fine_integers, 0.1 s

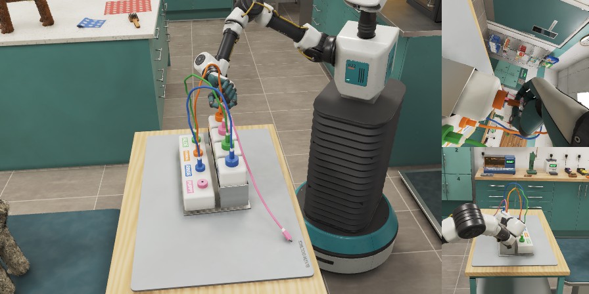R 656 -294 1040, 91 23 -34, -19 97 13, 0, tips 16 36 105, 19 58 107, 6 44 63, -10 42 56, -22 41 52. Base. Camera 1703 375 1741, -70 -44 -57, -52 85 -3
65622,-29378,104027,-1042,19217,2530,4,1618,3593,10459,1862,5773,10734,612,4422,6271,-972,4249,5640,-2166,4090,5153,0,0,0

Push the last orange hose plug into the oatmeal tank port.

65638,-29352,103560,-1039,19222,2535,27,2063,5935,8925,2383,3436,8962,612,4424,6262,-989,4189,5659,-2129,4092,5147,-8,-22,-1
